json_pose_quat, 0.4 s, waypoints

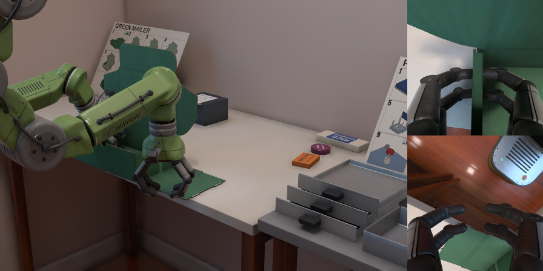R 402 -215 808, 0 0 -100, -56 83 0, 29, tips 18 -22 131, 18 23 131, -18 22 131, -18 -22 130. L 556 191 796, 53 9 -84, 6 -100 -7, 5, tips 20 15 129, 18 -6 128, -18 -5 128, -18 16 126. Base. Camera -405 -1137 1373, 67 66 -33, 70 -71 -1
{"right": {"position": [0.402, -0.215, 0.808], "rotation": [0.001, -0.294, 0.956, 0.000], "gripper": 0.029, "thumb": [0.018, -0.022, 0.131], "index": [0.018, 0.023, 0.131], "middle": [-0.018, 0.022, 0.131], "ring": [-0.018, -0.022, 0.130]}, "left": {"position": [0.556, 0.191, 0.796], "rotation": [0.042, -0.959, -0.017, -0.280], "gripper": 0.005, "thumb": [0.020, 0.015, 0.129], "index": [0.018, -0.006, 0.128], "middle": [-0.018, -0.005, 0.128], "ring": [-0.018, 0.016, 0.126]}, "base": [0.000, 0.000, 0.000]}

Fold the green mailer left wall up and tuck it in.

{"right": {"position": [0.389, -0.216, 0.793]}, "left": {"position": [0.555, 0.192, 0.783], "rotation": [0.042, -0.957, -0.020, -0.287], "gripper": 0.000, "thumb": [0.019, -0.002, 0.117], "index": [0.018, 0.016, 0.109], "middle": [-0.018, 0.017, 0.109], "ring": [-0.018, -0.002, 0.115]}}
